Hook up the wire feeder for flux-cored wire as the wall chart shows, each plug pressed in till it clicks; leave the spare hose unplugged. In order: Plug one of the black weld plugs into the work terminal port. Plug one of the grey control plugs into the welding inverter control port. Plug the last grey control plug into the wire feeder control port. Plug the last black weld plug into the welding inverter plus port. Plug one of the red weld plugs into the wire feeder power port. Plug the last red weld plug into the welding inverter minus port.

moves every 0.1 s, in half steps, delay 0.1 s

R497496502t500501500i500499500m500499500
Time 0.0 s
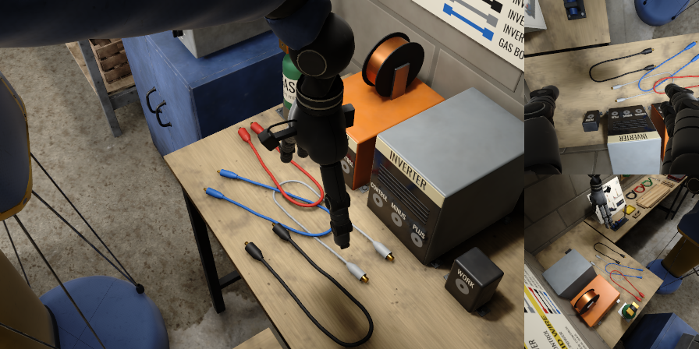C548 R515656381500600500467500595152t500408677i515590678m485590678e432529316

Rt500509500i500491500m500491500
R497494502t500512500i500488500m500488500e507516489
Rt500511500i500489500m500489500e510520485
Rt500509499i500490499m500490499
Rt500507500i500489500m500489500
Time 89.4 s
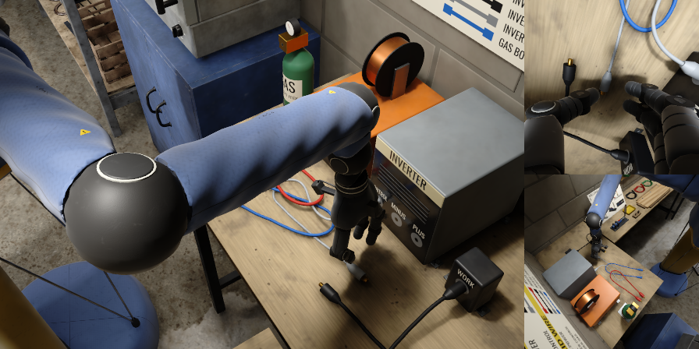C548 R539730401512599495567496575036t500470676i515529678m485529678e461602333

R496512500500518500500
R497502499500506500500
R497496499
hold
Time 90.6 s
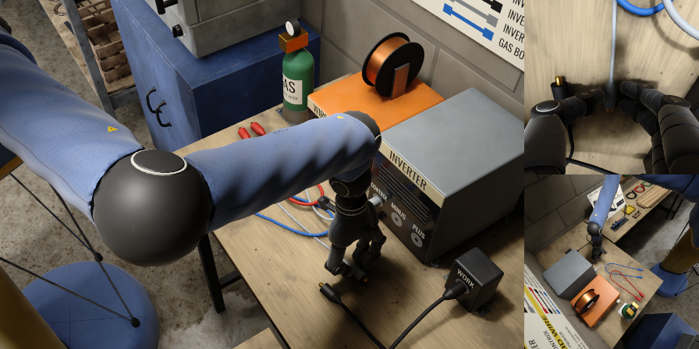C548 R539744400510599493578497563020t500479674i515521677m485522676e466605336

Rm500502501
R497496499
hold
Rt500503500i500497500m500496500
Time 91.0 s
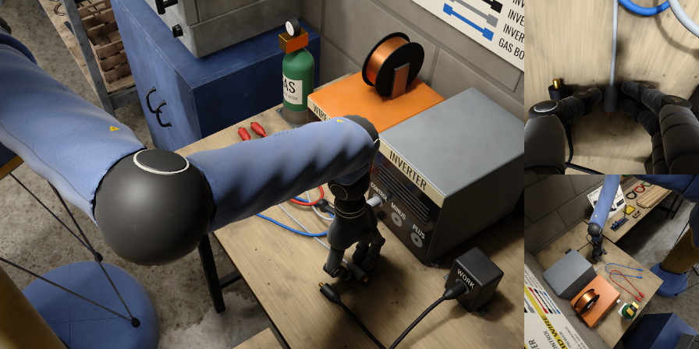C548 R538746400510599493578497563028t500474676i515524678m485524678e466605336

Rt500504500i500495500m500495500
hold
Rt500504500i500495500m500495500
Rt500504500i500495500m500495500
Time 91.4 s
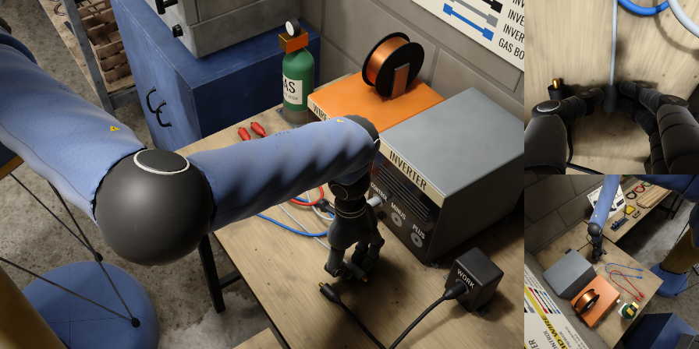C548 R538746400510599493578496563019t500478676i515520678m485520678e466605336

Ri500495500m500495500
Rt500499500i500495500m500500499
Ri500495500m500501499
Rt500503499i500499499m500497499
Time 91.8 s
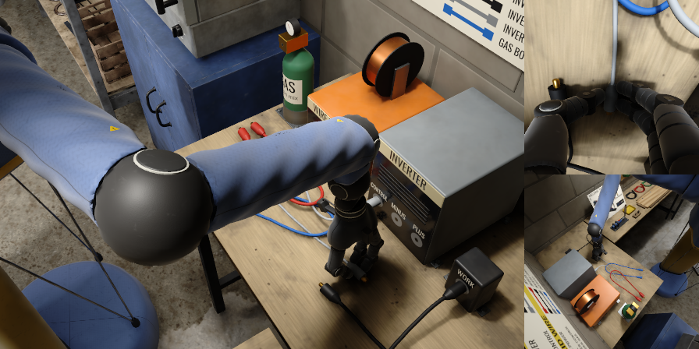C548 R538746400510599493578496563016t500478676i515515678m485518678e466605336

Rt500511497i500495498m500491498
Rt500517494i500491496m500486496
Rt500517493i500488495m500486495
Rm500486495
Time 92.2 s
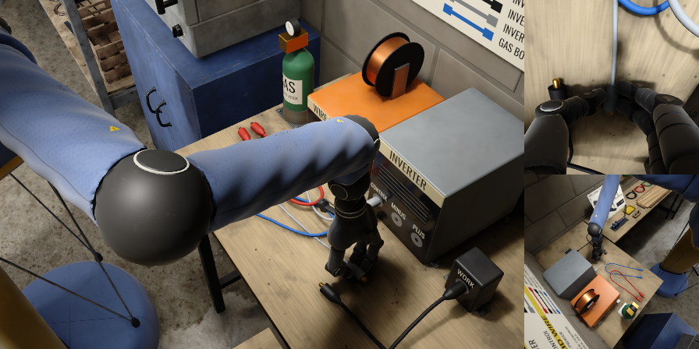C548 R538746400510599493578497563012t500481676i515515678m485517678e466605336

Ri500487495
hold
hold
R497486499e498506497
R497474499502498499500
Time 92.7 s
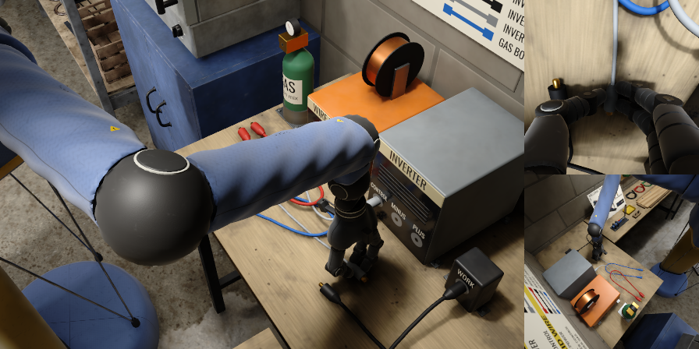C548 R538745400510599493578497563012t500481676i515514678m485516678e466606336

R497460499502492499500
R496450500500486500500
R495430507498470501500
R491416517498454501500
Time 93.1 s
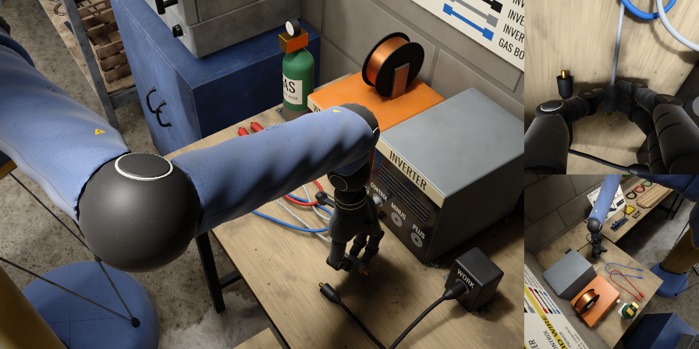C548 R538735401511599494569496572012t500481676i515514678m485516678e462602333

R480426546498442501500e493494495
R470450575498440501500e513512511
R464476597498438501500
R465490606498436501500
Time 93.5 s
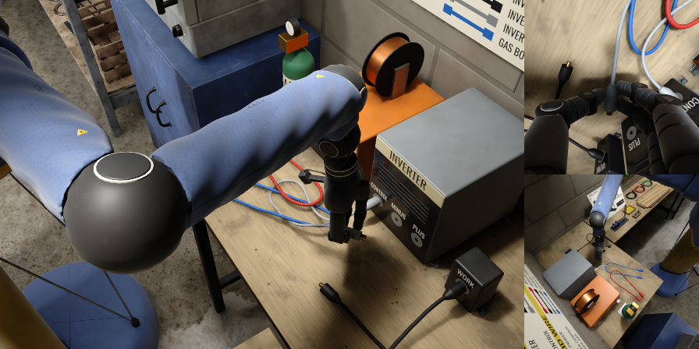C548 R533723415513599498532497595012t500481676i515514678m485516678e462602334

R463498607498438501500i500488495m500485494
R462498605498438501500
R461500604498438501500
R467504602498440501500
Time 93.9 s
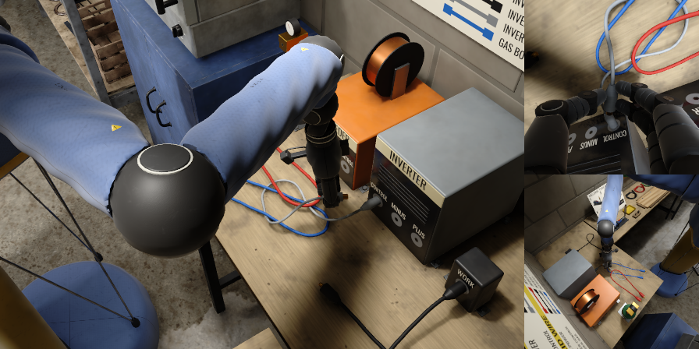C548 R526724435513599502491499600012t500481676i515514678m485516678e469607339

R488520590498444501500
R509534576501450502500
R519536549501464502500
R520528526500476500500
